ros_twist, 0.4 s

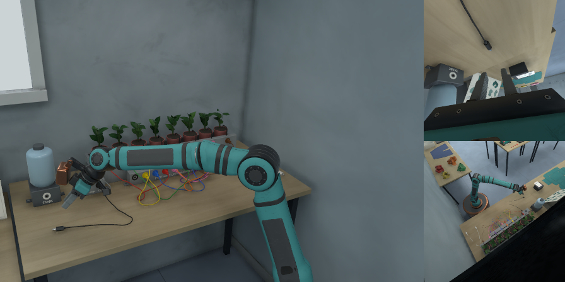R 763 534 129, 33 55 -77, -86 52 1, 29. Camera -440 917 910, 68 -61 -40, -65 -76 5

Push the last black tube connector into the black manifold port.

twist: {linear: {x: 0.034, y: 0.026, z: -0.091}, angular: {x: -0.01, y: -0.02, z: 0.23}}
gripper: {position: 0.029}
